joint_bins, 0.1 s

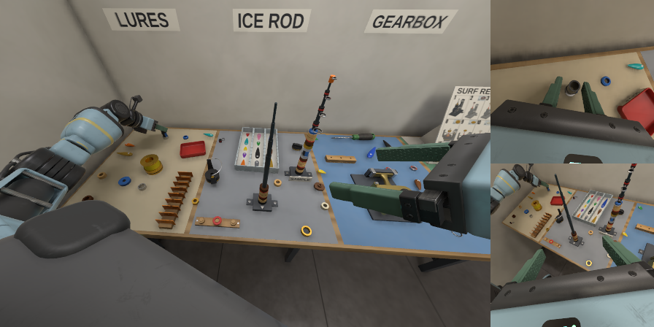R joints 119 47 -60 136 85 -67 33, 414 -50 332, 38 68 -63, 87 -49 0, 110. L joints 76 59 -27 44 83 -53 -35, 628 689 58, 69 -1 -73, -1 -100 1, 38. Torso joints 362. Base. Head 26 46. Camera 203 35 504, 63 30 -72, 44 -90 0

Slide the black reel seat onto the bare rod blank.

128 128 128 128 128 128 128 254 129 127 128 126 128 128 126 88 128 128 128 128 128 128
